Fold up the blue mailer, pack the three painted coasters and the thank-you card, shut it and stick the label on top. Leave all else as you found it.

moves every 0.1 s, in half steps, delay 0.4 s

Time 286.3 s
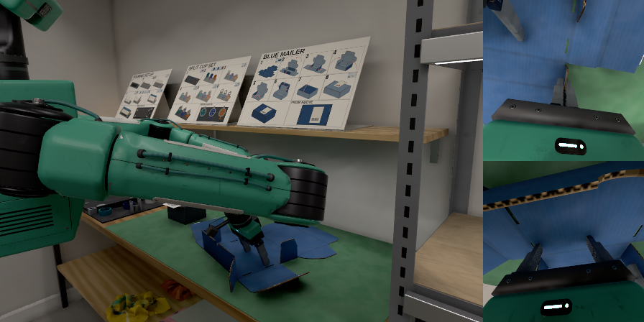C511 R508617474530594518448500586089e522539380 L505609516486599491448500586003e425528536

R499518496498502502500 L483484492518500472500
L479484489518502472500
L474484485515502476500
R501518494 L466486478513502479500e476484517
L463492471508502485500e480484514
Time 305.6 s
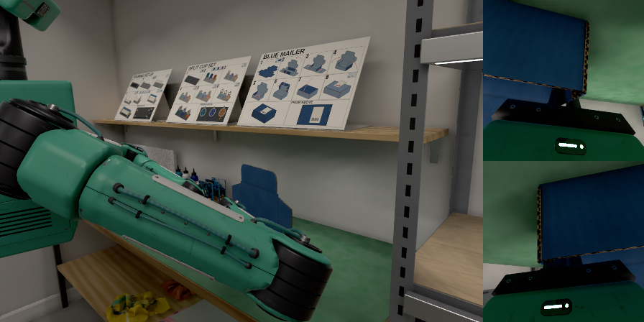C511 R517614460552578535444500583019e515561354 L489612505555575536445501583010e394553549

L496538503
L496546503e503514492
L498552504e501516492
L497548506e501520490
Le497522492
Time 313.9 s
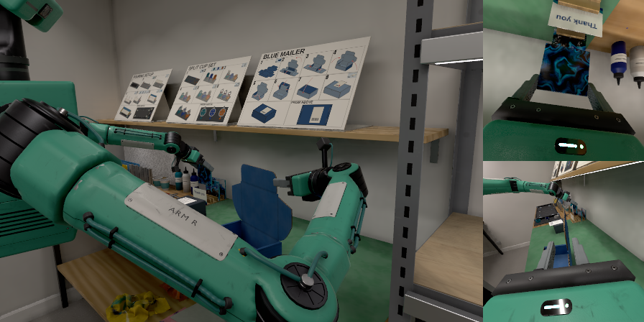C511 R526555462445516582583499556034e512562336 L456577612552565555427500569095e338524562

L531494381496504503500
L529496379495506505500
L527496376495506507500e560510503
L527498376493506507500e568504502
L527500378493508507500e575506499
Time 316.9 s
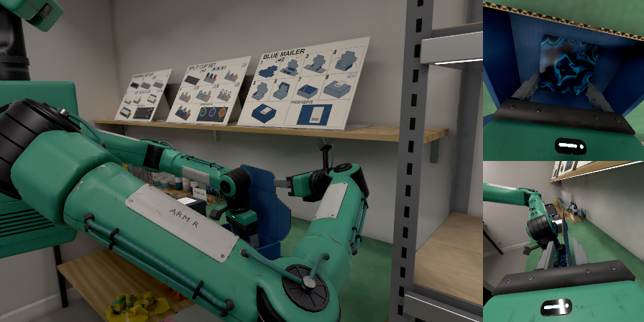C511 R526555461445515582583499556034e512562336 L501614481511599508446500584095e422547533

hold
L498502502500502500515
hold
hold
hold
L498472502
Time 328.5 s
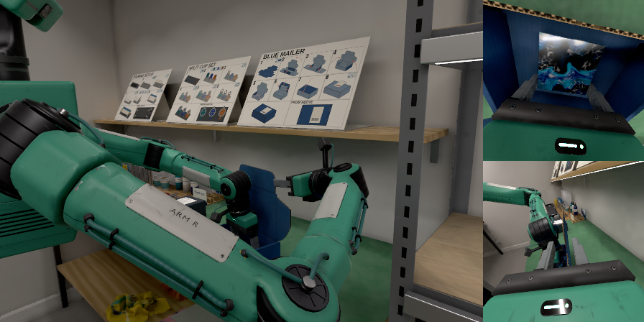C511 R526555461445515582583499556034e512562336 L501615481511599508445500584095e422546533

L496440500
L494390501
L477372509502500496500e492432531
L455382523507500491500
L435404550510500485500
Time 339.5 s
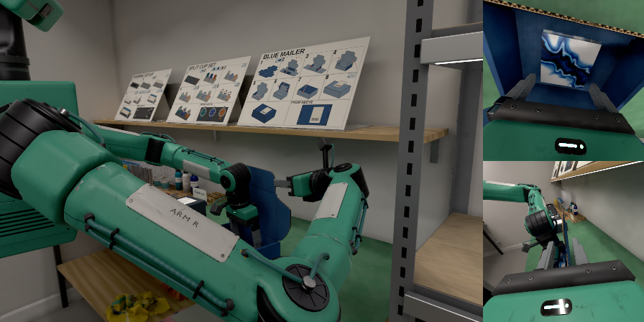C511 R526555461445515582583499556034e512562336 L501606481512599508444500583109e423541535

L423450587512500481500
L425464600512500481500e387476563
L442474612515496480500e385482554
L461480618517490478500e394486541
L477488622517486478500
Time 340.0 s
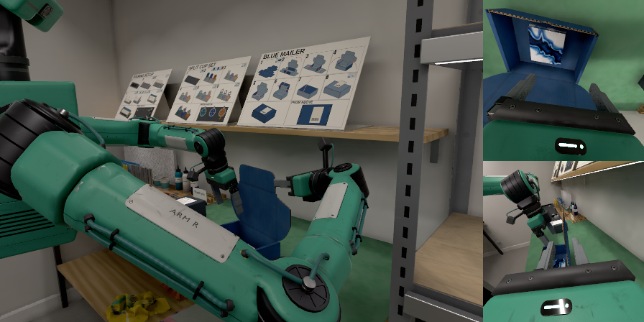C511 R526555461445515582583499556034e512562336 L487582492523596515445500583109e411527548

L483490625517486480500
L477494624514488484500
L465500623512490485500e406496513
L457504622512492487500e402498508
L455508617512492487500e409498503
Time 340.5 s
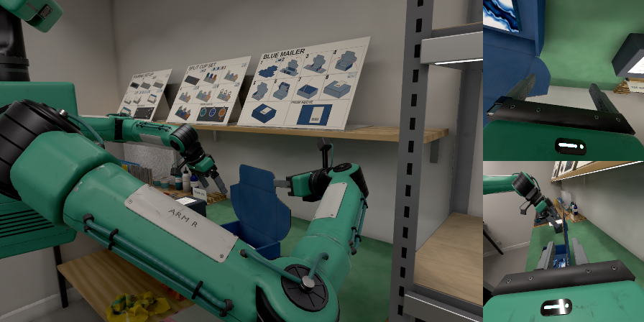C511 R526555461445516582583499556034e512562336 L475576523540586531439500579109e381523561

L456516615509492489500
L453520617509494489500
L452524613509494491500
L448528612509494493500
L446532608507496493500e447500489
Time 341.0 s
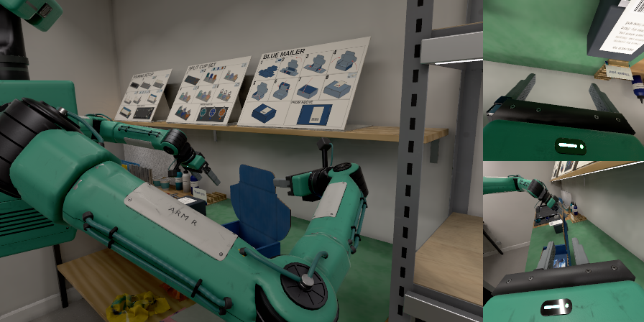C511 R526555461445516582583499556034e512562336 L465578556547577543432500573109e355523564

L445536606505496495500e453498490
L441542604504498497500e461496491
L442540594504498497500
L463522556
L486508516
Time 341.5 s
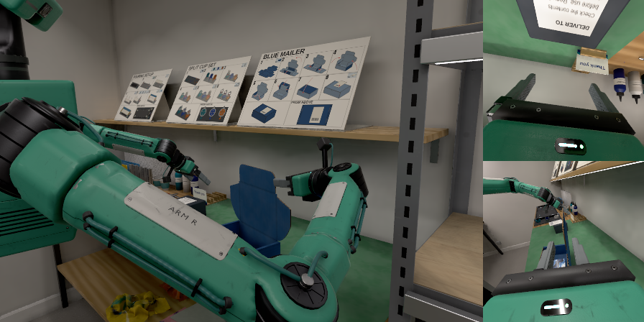C511 R526555461445516582583499556034e512561336 L452586587550570551429501570109e336523561

hold
hold
hold
hold
L498496498
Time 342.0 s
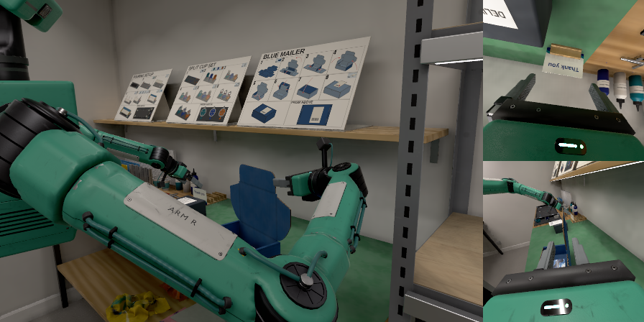C511 R526555461445516582583499556034e512562336 L442593603551568553428501569109e328523559

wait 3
L513516512495500505500
L525538523493500509500
L529548528493500509500
L523548523493500505500
L514528514496500503500
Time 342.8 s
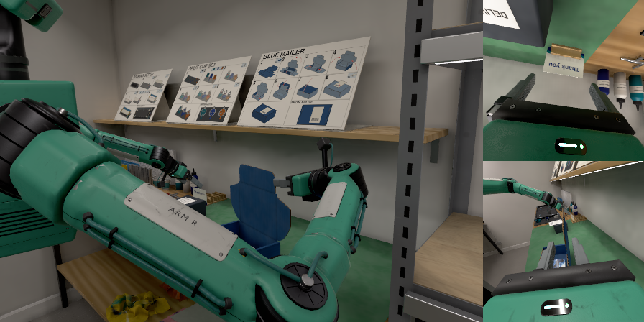C511 R526555461445516582583499556034e512562336 L442593603551568553428500569109e328523559

L503508504
L500498498
hold
hold
L500496498500500500488
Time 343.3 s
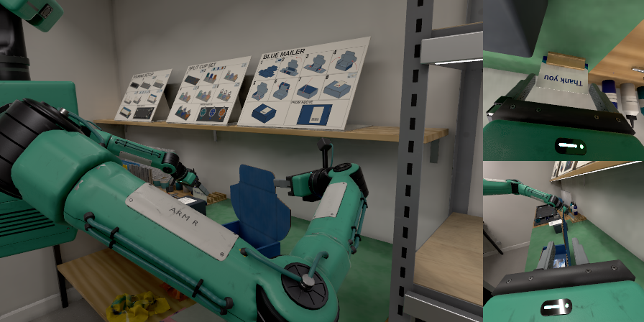C511 R526555462445516582583499556034e512562336 L449604609546575548428500569109e340527562

hold
hold
hold
L498496498
L498482498500500498497
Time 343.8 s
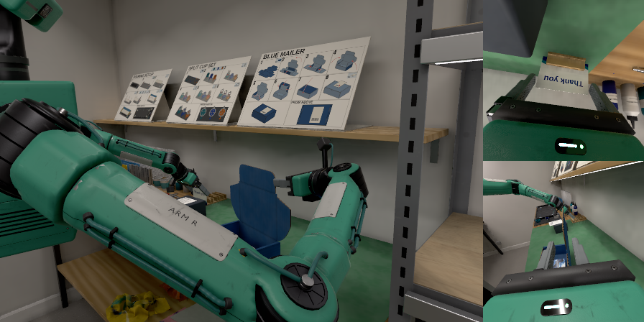C511 R526555461445516582583499556034e512562336 L449604609546575548428500569106e340527562

L498466498
L498446498
L498434498
L498430500e494476501
L500432498
L500456498
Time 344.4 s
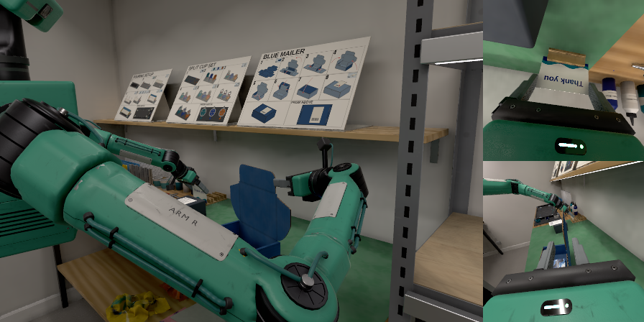C511 R526555461445516582583499556034e512562336 L449601609547574548428501569100e339526562

hold
L498498500502500500500
hold
hold
L518484450
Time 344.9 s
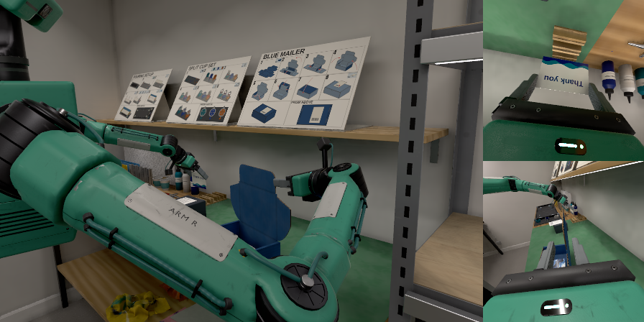C511 R526555461445516582583499556034e512562336 L449585609547574548428501569100e336521562

L536472404498500500500
L545470383498502502500
L543474382498504504500e541498507
L541478382496504503500e547494508
L539480382496504503500e549496508
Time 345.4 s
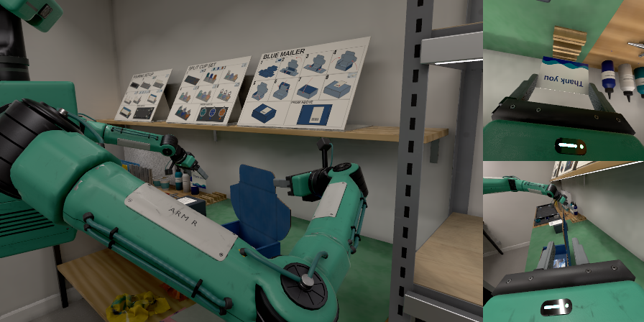C511 R526555462445516582583499556034e512562336 L450584606547574548428500569100e336521562

L535486381496506503500e560502505
L535486381495506505500e568502504
L533488379493506507500e574502503
L533492377493508507500e581502500
L531494379493508507500e585500496
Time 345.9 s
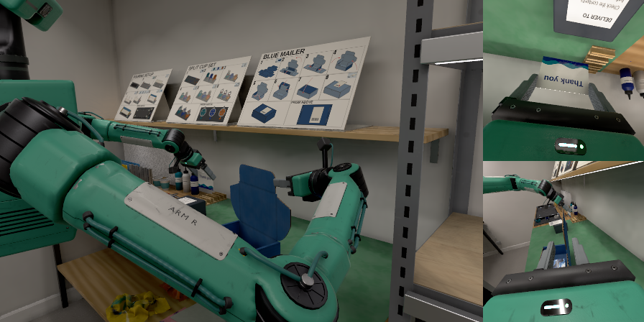C511 R526555461445516582583499556034e512562336 L461578575546577545430500571100e346520563

L529496377493508509500
L525500378491510511500
L519506375488512515500
L515508375485512520500e595502477
L517512377483514522500e598500470
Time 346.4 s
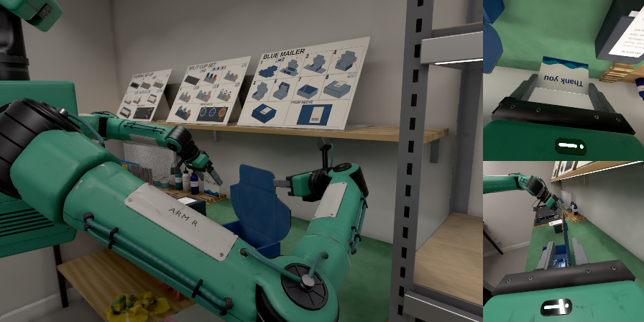C511 R526555461445516582583499556034e512562336 L471575542544582538434500575100e365520564

L531516383483510522500e606506461
L544522389483504522500e611518449
L553532394485502520500e610522441
L555544400488502519500
L545560411488500517500
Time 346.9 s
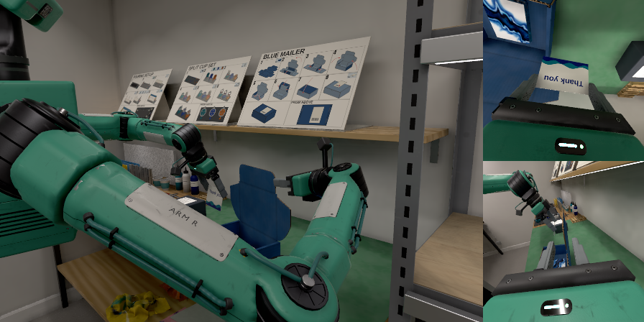C511 R526555461445516582583499556034e512562336 L477577509534591524443500582100e390521558

L533572426488500515500
L517570458493500507500
L504560486
L505548509
L514540516e503516492
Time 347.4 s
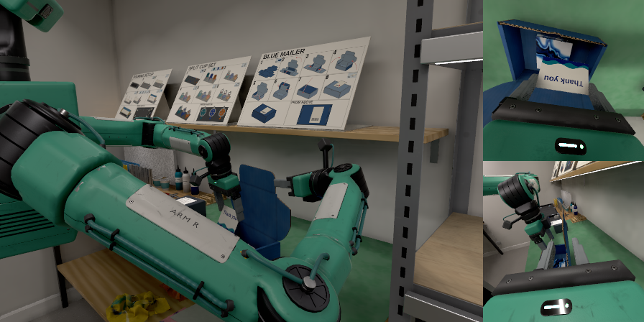C511 R526555461445515582583499556034e512562336 L491588482515598511445499583100e418528542

L518534514500500500506
L517530512
L511530509
L507530507
L501518504
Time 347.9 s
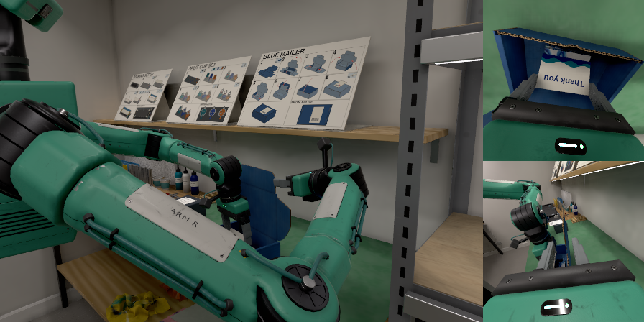C511 R526555461445516582583498556034e512562336 L495604477512599508445500583100e423537537

hold
hold
hold
hold
hold
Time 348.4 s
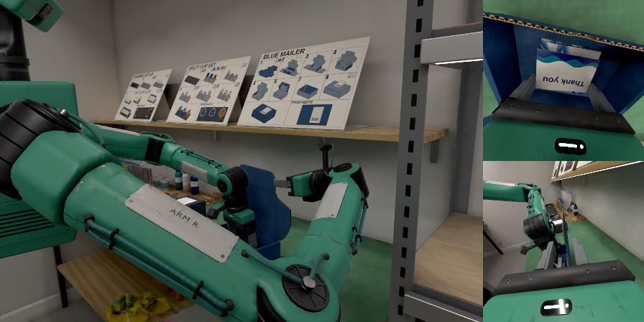C511 R526555461445515582583499556034e512562336 L499612480511599508445500583099e423541535

L496498503
hold
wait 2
R498498502498500502500 L498498500500500500510
L498490500
R496498501498502504500 L496446500
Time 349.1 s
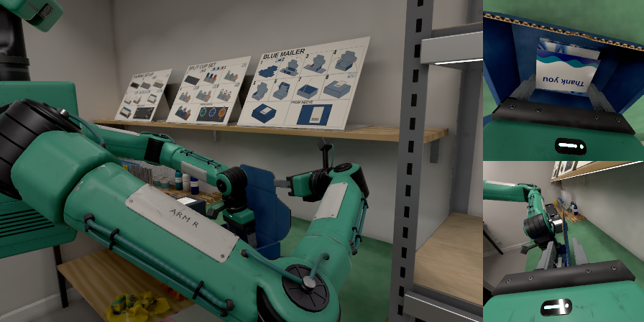C511 R526555461445515582583499556034e512562336 L498612480512599508445500583099e423541535

R494498503498502504490 L492400503500500498500e500448516
R484500516 L480384518503500494500e486434531
R474504533 L461394536507502489460
R471506543 L444418560506514487460
R471504543 L434442581504530486460
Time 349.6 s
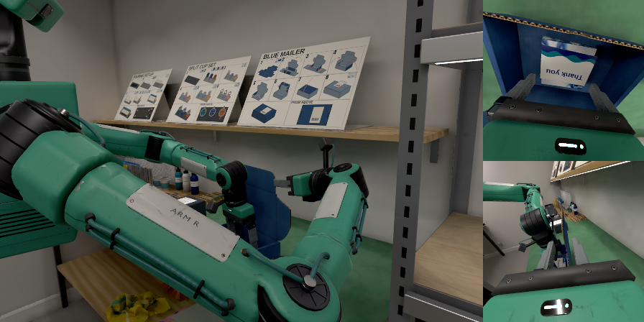C511 R526555461445516582583502555031e512562336 L498604480512599508445500583109e423539536

R478502528 L430460590500548486460
R488500513500500500476 L432466590498564486462e355482569
L444466582500574486500e360482553
R495500495503500494500 L461462574500576484500e379486535
R476502483520500468500 L482464568498578482500e403490522
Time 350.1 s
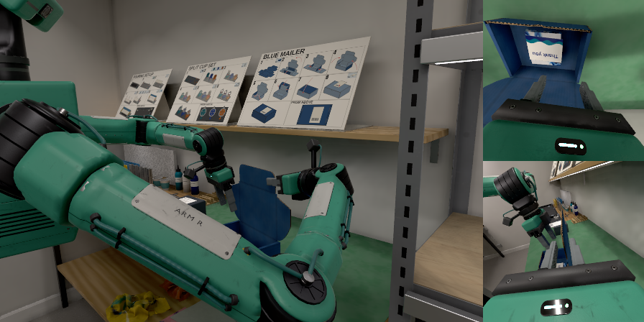C511 R520556470445516582583502556024e512563342 L486582494524597509459502591058e408525550

R456506468540500440500 L498466562498578482500
R448512463550500423500 L512474546500578482500
R454518466555498416500 L527482529500578482500
R465524476557498412500e443556471 L545490512500576482500
R472528480559498411500e437562484 L552494502498572482500
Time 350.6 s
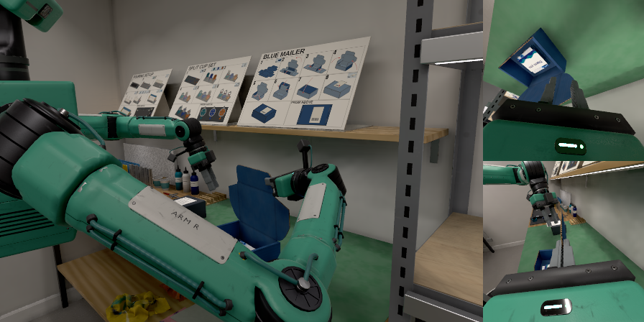C511 R516557469448516584582483554002e511565340 L475573515537592484527506596030e373521563

R480532485559498411500e433570502 L534496498499544488500
R485534492559498411500 L510500497501516494500
R492536497557498410500
R498536502557498410500
R507534507557500410500 L498498500
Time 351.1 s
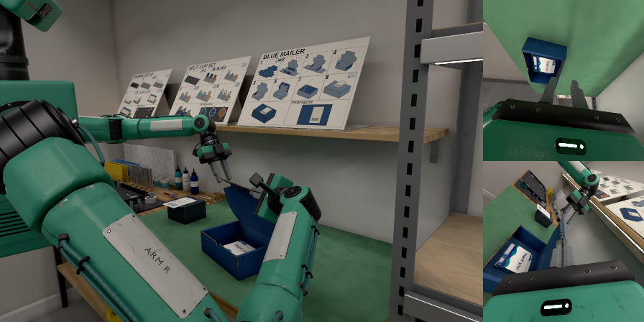C511 R506562462458507590536410524002e497579329 L485569521532585458582498557030e375524562

R513530512557500412500
R516526514557500410500e473530569
R516522514553502416500e488516565
R511512509535502448500e495508542
R501502504508502487500
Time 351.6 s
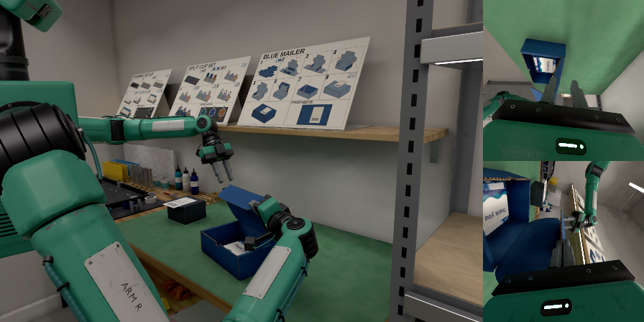C511 R507572462456491589456415470002e479597338 L485569520532585457583496555030e377525562

R494490499478502534500
R491480495453502571500
R493472495443500586500
R498468498441500589500e552456450
R504466500441498589500e566444458
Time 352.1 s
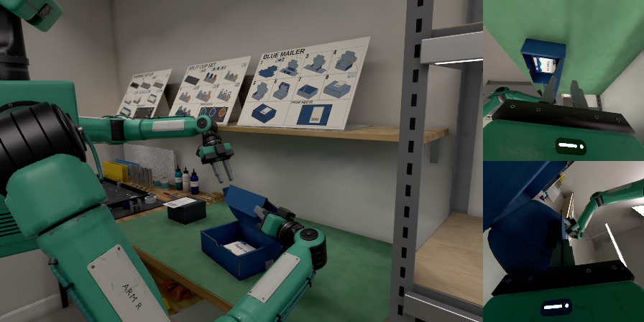C511 R510575464452486586427452451002e475601350 L485569520532585457583496555030e377525562

R508468503446498582522e566442470
R506480501466498550500
R502492498488500519500
hold
R501496490500498500500
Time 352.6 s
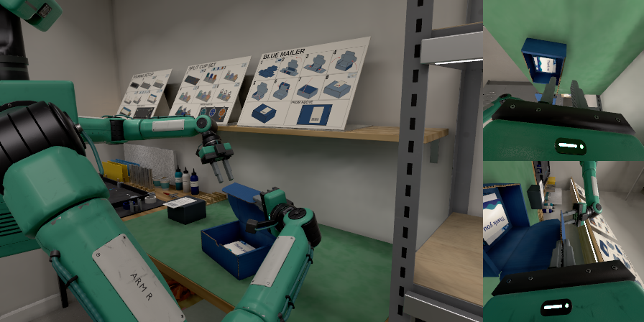C511 R509567464459498591491401494002e485593337 L485569520532585457583496555030e377525562

R521492456493498505500
R544488423489496507500
R547488427492482481500
R540492455500468452500
R531494480504462436500
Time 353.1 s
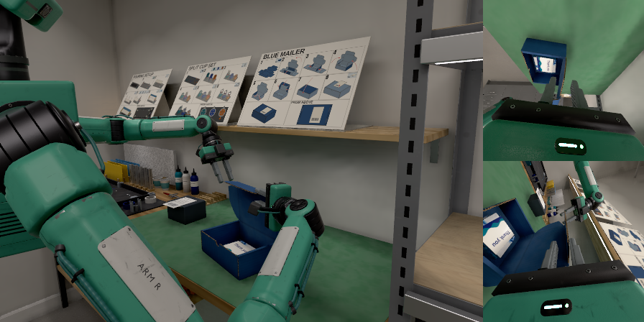C511 R510565463458502591507400505024e490588335 L485569521532585457583496555030e377525562

R523498491504462432500
R519496494504462432500
R517496494506462434506
R516498498504462434500
R514500502504462434500
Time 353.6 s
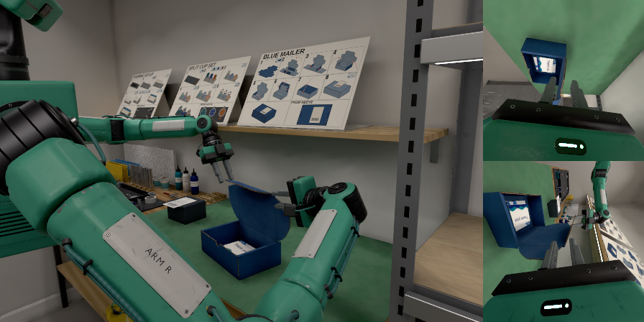C511 R522564450443521580472404506024e499578332 L486569521532585457583496555030e377525562

R514502504504462434500
R511508505504462434500
R511512505504464434500e524464517
R509516505504464432500e519470510
R510518503504464432500
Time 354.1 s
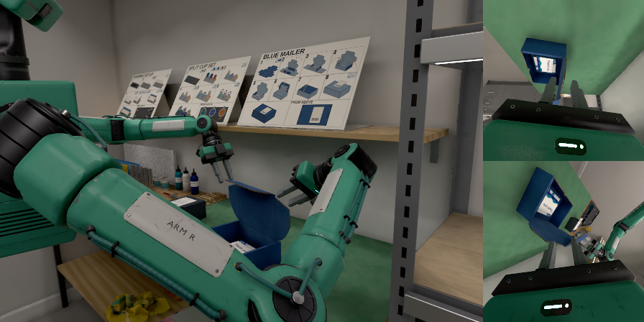C511 R527564449442554560423439481030e510568343 L485569520532585457583496555030e377525562

R510516503504466438500
R506510501503478462500
R500502500
R498498500500500498500
hold
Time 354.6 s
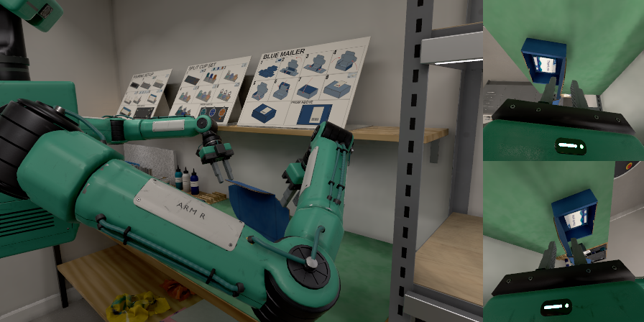C511 R530568451467582547414493450030e515560346 L485569520532585457583496555030e377525562

hold
hold
L498498498
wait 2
R494516513500500500497 L505516491
R493534527500498498490 L512534483502498498490
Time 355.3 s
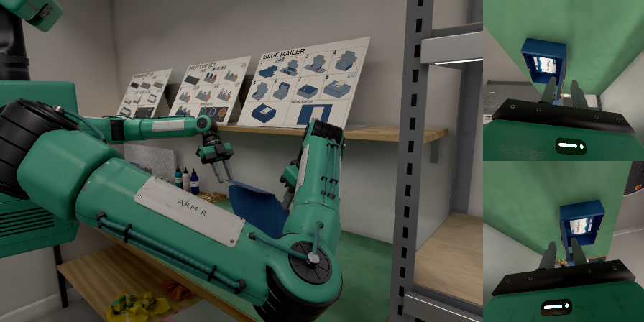C511 R531569451473585546417503445030e516559346 L485569520532585457583496555030e377525562

R493540527 L514540482
R492532519 L512532483
R491520511 L507518489
R494508503502500500480 L501508492500500500480
hold
hold
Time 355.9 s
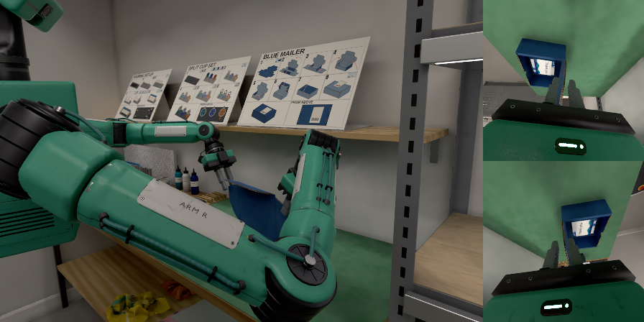C511 R530576456473585545417504444020e515561349 L488576517533585458583496556020e379528561

hold
R498498500500504500500 L499500496500498500500
R494498497500518500500 L493500493498484498500
R487498492502536500500 L487500488498466498500
R477500491502558500500 L482500482498444498500e469488508
R471498490502572502500 L481500475496428498500e473488507
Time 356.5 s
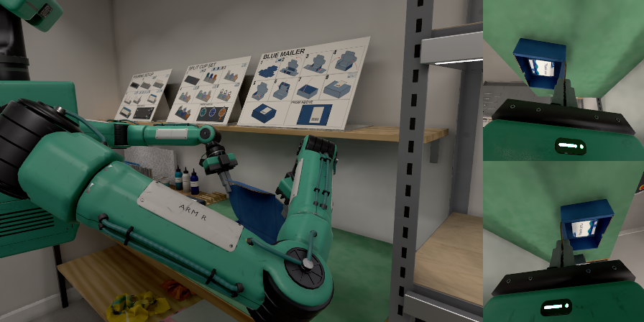C511 R528578457473585546417504444002e514563350 L489578516533585458583496556002e380529560

R468500494502578502500 L484500470496422498500e490526497
R468500500502580502500 L488500468494422499500e508572485
R467500506502584502500 L492500467494416499500e531586476
R466500512504586502500 L498500466494412497500
R468498516504586502500 L502500464494412497500
